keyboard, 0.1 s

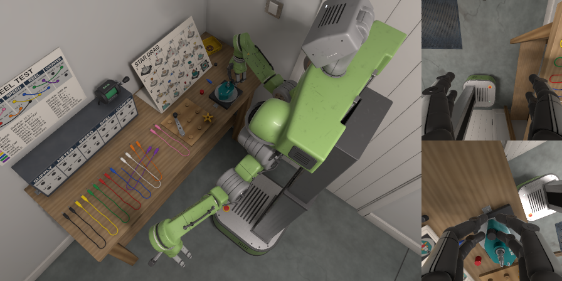R 185 1228 1016, 0 100 -1, 48 0 -88, 13, tips 18 -14 146, 18 15 147, -18 15 147, -18 -20 146. L -94 1157 166, 0 100 1, -79 -1 62, 126, tips 18 74 147, 18 -74 147, -18 -74 147, -18 74 147. Base. Camera 1309, 4 88 47, 100 -4 0

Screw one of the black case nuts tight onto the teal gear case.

R> e1 x5 thumb 0 5 -1 index 0 -7 -2 middle 0 -6 -2 ring 0 6 -2
